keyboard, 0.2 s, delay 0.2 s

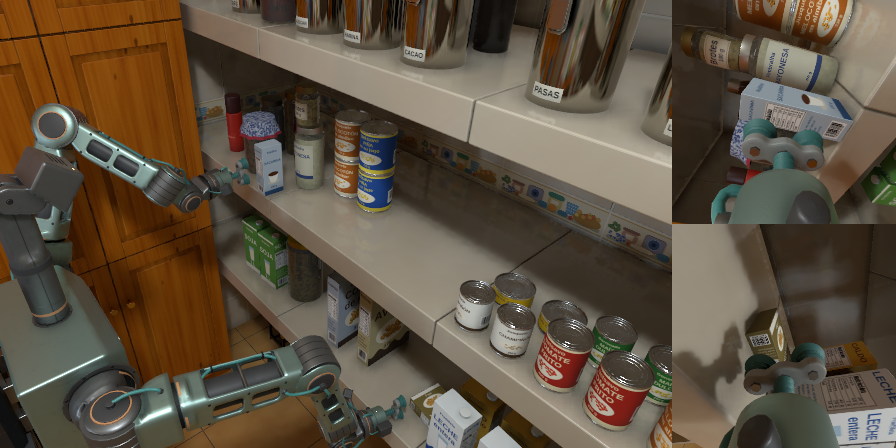R 192 1113 819, 88 7 47, 6 -100 3, 40. L -238 619 1203, 68 0 73, 0 100 0, 40. Camera 1164, 1 55 84, 100 -2 0

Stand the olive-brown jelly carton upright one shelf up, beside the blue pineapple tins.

R> d3 s6 q1
